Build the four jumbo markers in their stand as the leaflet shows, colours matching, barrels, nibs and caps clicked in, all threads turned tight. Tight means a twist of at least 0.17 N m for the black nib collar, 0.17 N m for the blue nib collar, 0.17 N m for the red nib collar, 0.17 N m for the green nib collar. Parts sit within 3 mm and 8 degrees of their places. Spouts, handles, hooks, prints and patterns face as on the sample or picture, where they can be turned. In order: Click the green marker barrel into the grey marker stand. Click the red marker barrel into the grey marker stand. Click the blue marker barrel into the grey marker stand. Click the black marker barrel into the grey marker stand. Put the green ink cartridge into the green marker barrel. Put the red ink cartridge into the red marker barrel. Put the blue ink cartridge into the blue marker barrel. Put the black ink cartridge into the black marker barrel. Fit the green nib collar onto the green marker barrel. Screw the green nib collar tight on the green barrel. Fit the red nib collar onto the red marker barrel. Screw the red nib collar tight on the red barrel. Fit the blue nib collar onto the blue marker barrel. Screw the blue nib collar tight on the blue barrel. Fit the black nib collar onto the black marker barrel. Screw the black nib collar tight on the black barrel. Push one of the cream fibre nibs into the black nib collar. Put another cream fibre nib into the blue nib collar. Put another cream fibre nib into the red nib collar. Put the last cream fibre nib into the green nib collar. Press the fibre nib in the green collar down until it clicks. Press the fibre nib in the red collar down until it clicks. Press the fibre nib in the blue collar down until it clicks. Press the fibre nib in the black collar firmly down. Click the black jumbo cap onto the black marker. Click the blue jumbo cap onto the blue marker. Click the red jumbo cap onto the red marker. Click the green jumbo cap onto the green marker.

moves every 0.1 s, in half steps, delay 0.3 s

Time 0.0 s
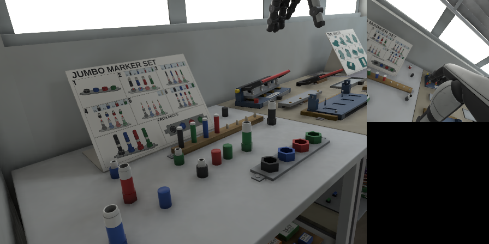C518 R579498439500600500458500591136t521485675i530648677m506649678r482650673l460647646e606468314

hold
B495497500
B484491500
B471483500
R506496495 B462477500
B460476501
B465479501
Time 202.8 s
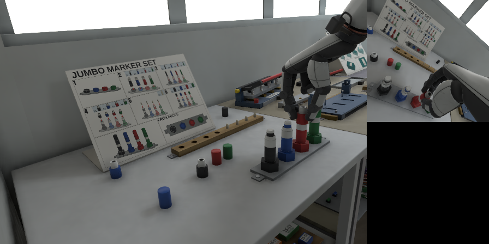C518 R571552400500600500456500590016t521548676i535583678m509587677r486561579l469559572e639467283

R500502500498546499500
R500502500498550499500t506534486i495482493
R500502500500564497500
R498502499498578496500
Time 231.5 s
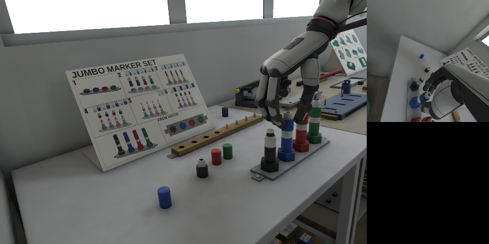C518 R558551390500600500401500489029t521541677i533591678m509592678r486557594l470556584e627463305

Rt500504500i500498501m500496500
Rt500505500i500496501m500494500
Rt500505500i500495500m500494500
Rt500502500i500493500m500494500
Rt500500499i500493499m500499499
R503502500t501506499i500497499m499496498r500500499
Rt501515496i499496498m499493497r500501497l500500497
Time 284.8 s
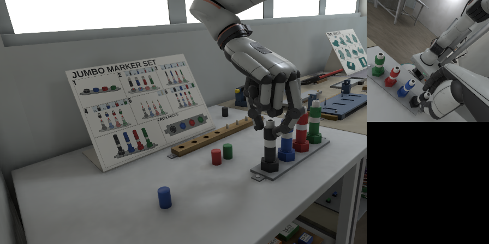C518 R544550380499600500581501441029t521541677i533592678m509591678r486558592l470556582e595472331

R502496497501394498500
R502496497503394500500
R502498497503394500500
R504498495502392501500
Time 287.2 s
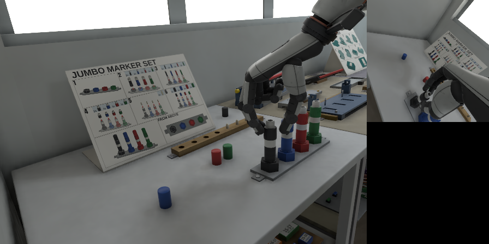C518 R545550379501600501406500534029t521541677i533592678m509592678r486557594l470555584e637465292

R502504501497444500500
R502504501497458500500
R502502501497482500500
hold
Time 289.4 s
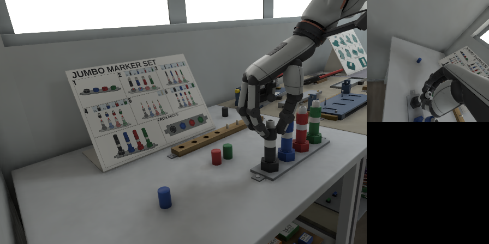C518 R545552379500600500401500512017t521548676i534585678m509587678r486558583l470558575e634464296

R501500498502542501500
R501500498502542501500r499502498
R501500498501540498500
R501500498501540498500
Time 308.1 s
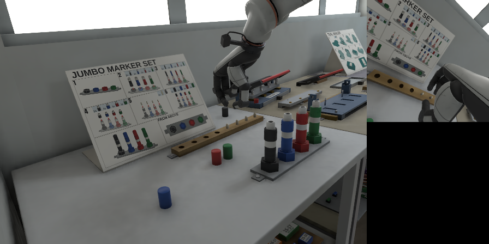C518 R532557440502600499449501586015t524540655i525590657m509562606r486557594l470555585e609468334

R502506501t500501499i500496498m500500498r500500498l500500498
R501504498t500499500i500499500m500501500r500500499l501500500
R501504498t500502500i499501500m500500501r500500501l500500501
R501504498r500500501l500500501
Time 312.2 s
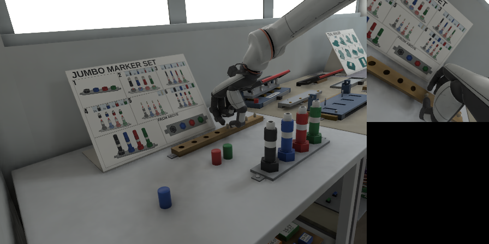C518 R531573445500600500443500582009t524544654i525589657m509561606r486557594l470555585e606471340

Rt500503500i501495500
Ri501495500
Rt500503501i501495500
Rt500503501i500495500
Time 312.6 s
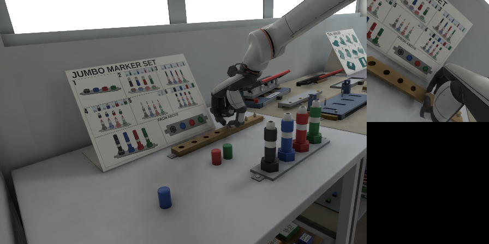C518 R531573445500600500443500582003t524548654i525584657m509561606r486557594l470555585e606471340

Rt500504500i500494500
Rt500505500
Rt500501499i500498499m500501500
Rt501503497i501496496m500501497r500501497l501500498
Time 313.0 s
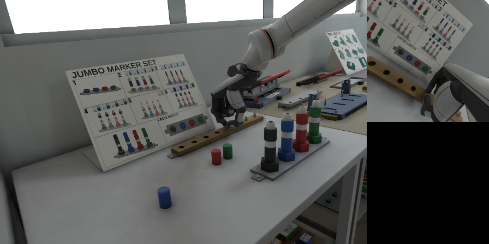C518 R531573445500600500443500582000t524552655i526578658m509561606r486557594l470555585e606471340

Rt501506496i502493495m500499495r500500496l501501496
Rm500500495r500500496
Rt501507497i501492496m500500495r500500496l501501496
Rm500500496r500500496l501501497
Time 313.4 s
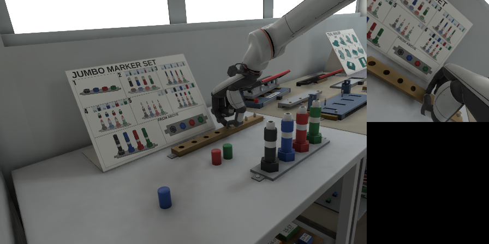C518 R531573445500600500443500582000t525553654i526577657m509562603r486557592l470556583e606471340

Rm500500496r500501496l501501497
Rm500500496r500501496l500501497
Rm500500496r500501496l500500497
Rm500500496r499501496l500501497
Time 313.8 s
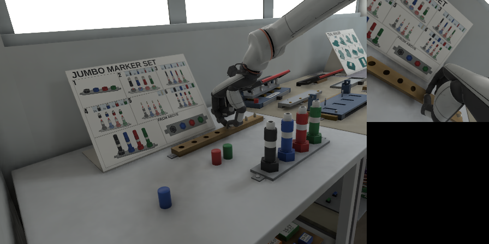C518 R531573445500600500443500582000t524553654i526577657m509562596r486558586l470557578e606471340

R501490498
R501478498m500501497r499502498l500501498
R502464497
R505454494m500502498r500502498l500501498
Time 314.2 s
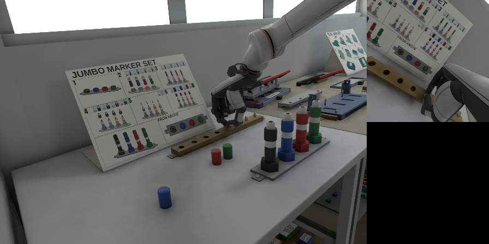C518 R531573445500600500443500582000t524553654i526577657m509562591r486559582l469559574e606471340

R508442476
R511432456
R516428429
R523434407
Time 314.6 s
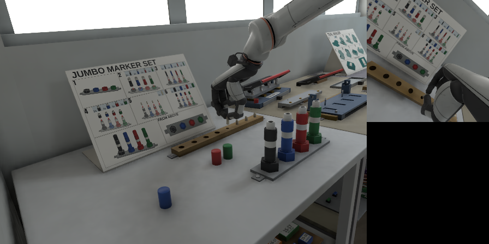C518 R531565444500600500443500582000t524553654i526577657m509564589r486560580l469560572e607470338

R525442394
R526450389
R528456386
R530460384
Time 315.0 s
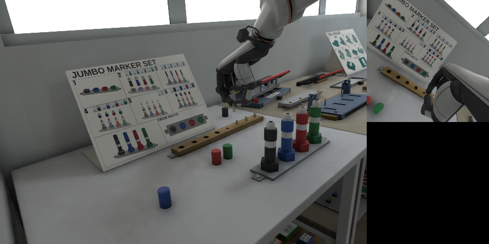C518 R535549424499600501443498582000t524553654i526577657m509564589r486561579l469560572e619464318

R527462388
R525468394
R521476408
R517484428
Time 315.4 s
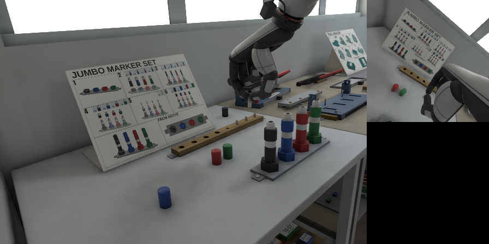C518 R541540400499600502443498582000t524553654i526577657m509564589r486561579l469560572e634464299

R512494451
R508502473
R504504488
hold
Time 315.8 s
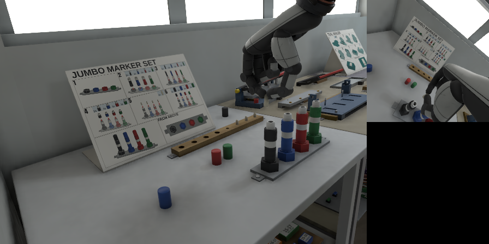C518 R544537384499600502443498582000t524553654i526577657m509564589r486561579l469560572e644466291

hold
hold
hold
hold
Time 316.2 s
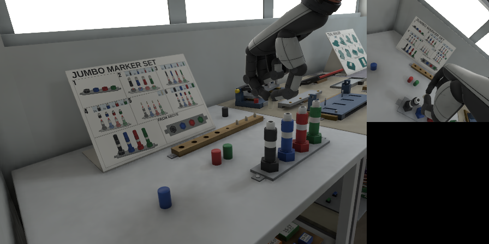C518 R545537382500600500443500582000t524553654i526577657m509564589r486561579l469560572e646467290

R502502501
hold
hold
hold
R500510497
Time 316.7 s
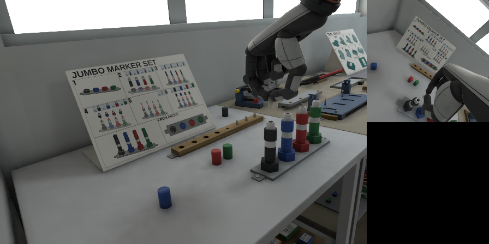C518 R545538382500600500443500582000t524553654i526577657m509564589r486561579l469560572e646467290

R500520493
R502528491
R502530491
R501526496
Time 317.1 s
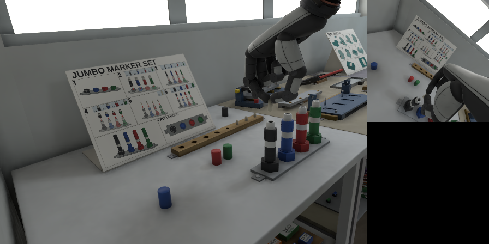C518 R545540381500600500443500582000t524553654i526577657m509564589r486561579l469560572e646467290

R501518498
hold
hold
hold
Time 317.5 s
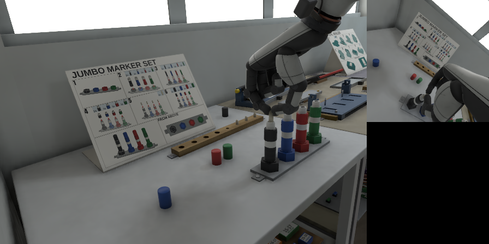C518 R545545380500600500443500582000t524553654i526577657m509564589r486561579l469560572e647467291

R502506501
R502512501
hold
hold
hold
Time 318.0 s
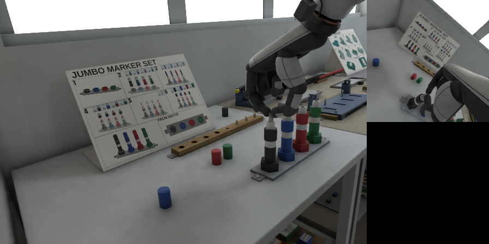C518 R545547380500600500443500582000t524553654i526577657m509564589r486561579l469560572e646467291

Rt501504499i501496498
Rt500500499i500499500
Rt500499500i500501500
Rt500498500i500502500
Rt500498500i500503499
Rt500497500i499503500
Rt500498500i499505500m500499503r500499502l500499502
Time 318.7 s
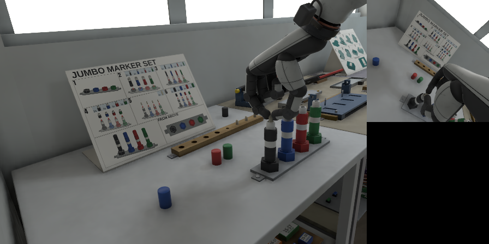C518 R545547380500600500443500582000t524551655i526578657m509564589r486561579l469560572e646467291

Rt501500500m500498509r500499505l500499504
Rt500501500m500497511r500498505l501497508
Rm500499509r500498509l501498504
Rm500500507r500500506l502497505
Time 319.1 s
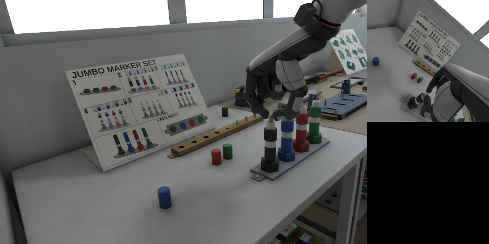C518 R545547380500600500443500582002t524549654i525583657m509563591r486560581l468559573e647467291

Rm500500503r500501505l501498504
Rm500501503r500500503
Rl500500502
Rr500499502l500501502
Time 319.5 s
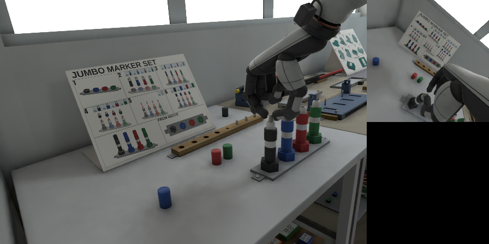C518 R545547380500600500443500582001t524550654i525584657m509561603r486558590l470555581e647467291

R500492500t500494500i499505499
R500480500
R501476518
R499480552
R495498584
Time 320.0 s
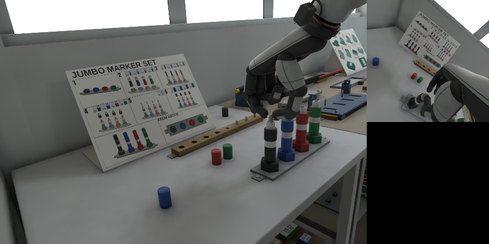C518 R545546380500600500443500582006t524547655i525587656m509562605r486558593l469556584e647467291

R494518608
R494534618
R495540619
R495542619
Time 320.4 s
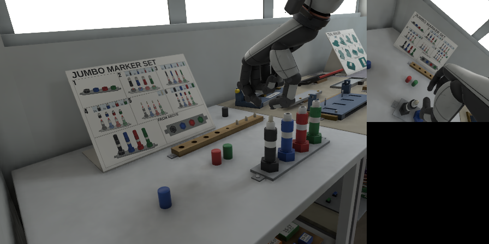C518 R544544393500600500443500582010t524544654i525589656m509562605r486558593l469556584e635464298

R495542619
R494544618
R494544618
R495544609
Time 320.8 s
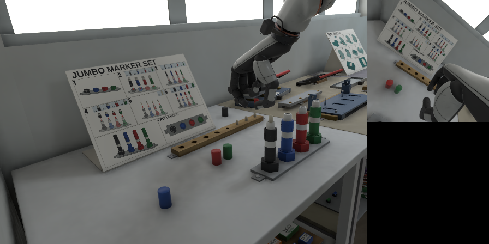C518 R542553420501600498442502582010t524544654i525589656m509562605r486558593l469556584e620463317

R498542596
R497534570
R497526540
R501516518504500501500
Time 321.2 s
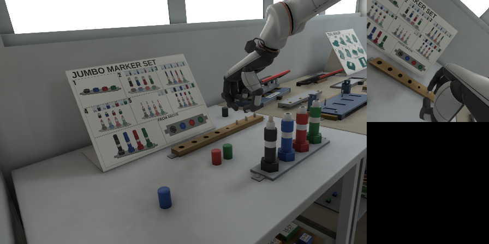C518 R541561442501600498442502582010t524544654i525589656m509562605r486558593l469556584e612467332

R501504506
hold
hold
hold
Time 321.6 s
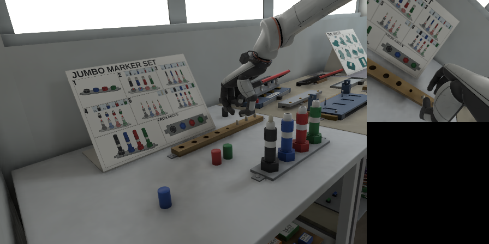C518 R541568453501600499442501582010t524544654i525589656m509562605r486558593l469556584e609471342

hold
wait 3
R501510498
R501522498
R501528498
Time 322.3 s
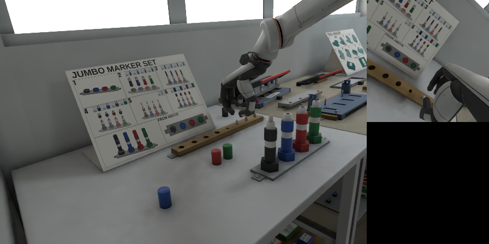C518 R540568453500600500442500582010t524544654i525589656m509562605r486558593l469556584e609471342

R502522497
R502510497
hold
hold
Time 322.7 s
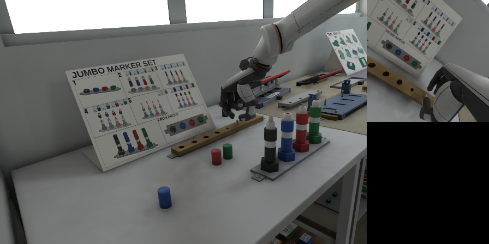C518 R540573453500600500442500582010t524544654i525589656m509562605r486558593l469556584e608472343

Rt500505500i500498500
Rt500507500i500496500
Ri500496500
Ri501495500
Rt500501500i501495500
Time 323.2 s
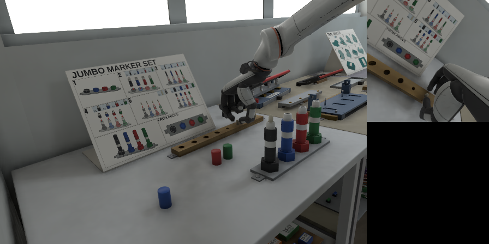C518 R540574453500600500442500582009t524545655i525589656m509562605r486558593l469556584e608472343

Rt500502500i501495500
Rt500503500i500495500
Rt500503500i500495500
Rt500503500i500495500
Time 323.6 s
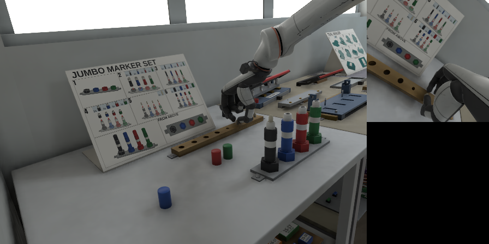C518 R540574453500600500442500582000t524551654i526583656m509562605r486558593l469556584e608472343

Rt500500499i500499499
Rt501503498i501497498m499500498r500500498l501500498
Rt501506496i501495496m500500495r500500496l501501496
Rt501507497i501494497r500500496
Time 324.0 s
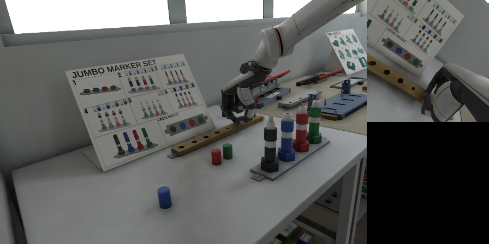C518 R540573453500600500442500582000t524554655i526578657m509562605r486558593l469556584e608472343

Rt501507497i501493497m500500495r500500496l501501496
Rt501506498i501494498m500500496r500500496l501501497
Rt500504498i500497498m500500496r500501496l501501497
Rt500503499i500498499m500500496r499501496l500501497
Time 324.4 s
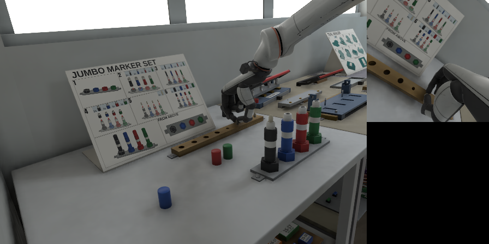C518 R540574453500600500442500582000t524554654i526578656m509562600r486558589l470557581e608472343

Rm500500496r499501496l500500497
R501490498m500501497r499501497l500500498
R501480498t501504499i501497499r500502498
R501466498
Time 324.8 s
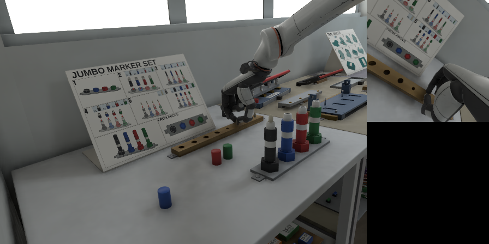C518 R540574453500600500442500582000t524554654i526578657m509562594r486558584l470558576e608472343

R504456495
R508444479i500496498
R515436461t500504498i500495498
R521430436m500500499l500501499
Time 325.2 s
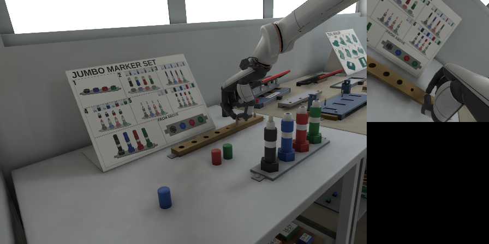C518 R540568453500600500443500582000t525554655i527578657m509563592r486560582l469558575e609471341

R528432413t501505497i501494497m500501498r499501498
R532440399t501506497l500501498
R533448390t501507496i501493496m500500498
R534454388t501508496m500500499r500501499
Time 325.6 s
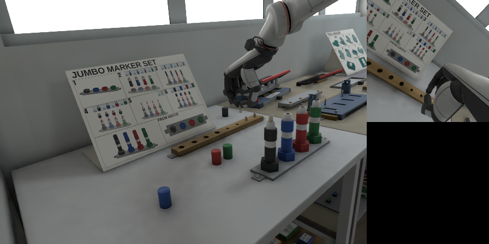C518 R543557445500600501443499582000t524554655i526578657m509563592r486560582l469558574e614467332

R536458387
R534462388
R534468395
R529476412
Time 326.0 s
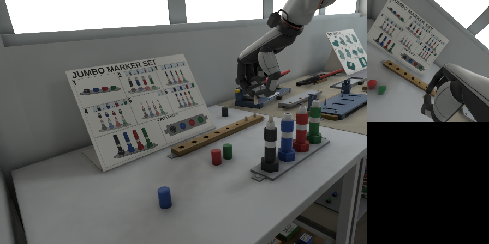C518 R550545422499600502443498582000t524554655i526578657m509564589r485561580l469559573e625463309

R522484431
R513494452
R508502473
hold
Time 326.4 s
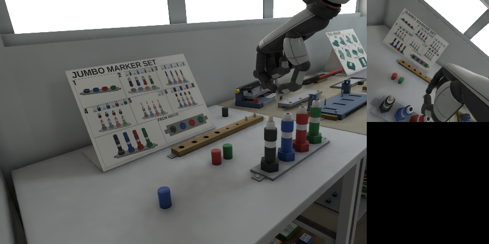C518 R557537397499600502443498582000t524554655i526578657m509564589r486561580l469559572e641467287

R501502498t501507497r500500499
Rt501505498i501496498
Rt501504498m500500501r500500501l501500501
R501500498m500500502r500499502l501499501
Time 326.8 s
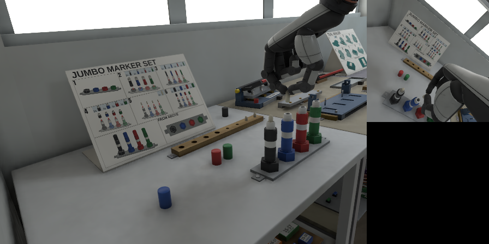C518 R558537392500600501443499582000t524554655i526578657m509564589r486561580l469559572e643467285

R501508496m500499502l501499502
R500520493m500499502
R500528493
R500532493
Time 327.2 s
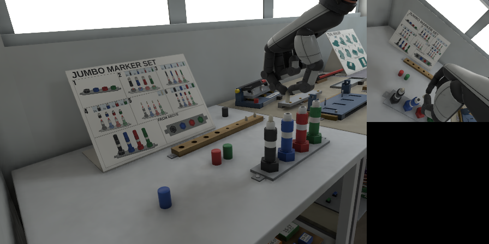C518 R558537392500600500443500582000t524554655i526578657m509564590r486561581l469559573e643467285

R501526496
R501518498
hold
hold
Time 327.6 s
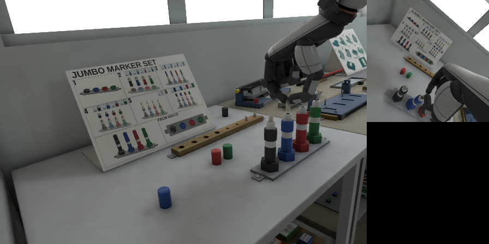C518 R558543391500600500442500582000t524554655i526578657m509563592r486560582l469558574e643468285

hold
R500506500
R500510500
R501508498
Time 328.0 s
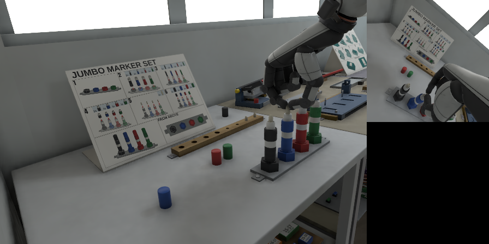C518 R558546390500600500443500582000t524554655i526578657m509563592r486560582l469558574e643468285

hold
Rr500500501
Rt501505498i501495497m500501499r500500499
Rt501504498i501496498l500500499
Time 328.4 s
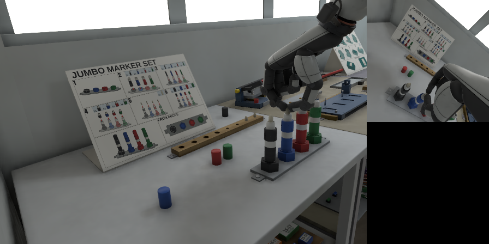C518 R558547390500600500443500582000t524554655i526578657m509563592r486560582l469558574e643467285

Rt500501499i500499499m500499500r500500499l500500499
Rt500499500i500501500m500499501l500500501
Rt500498500r500500501l500500501
R502500501t500498500i500502500
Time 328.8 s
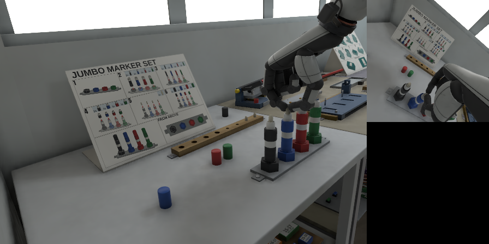C518 R558547390500600500443500582000t524554655i526578657m509563591r486560581l469558574e643467285

Rt500497500i499503500
Rt500496500i499504500l501500500
Rt500498500i499504500m500499504r500499503l501500502
Ri500502500m500499508r500500505
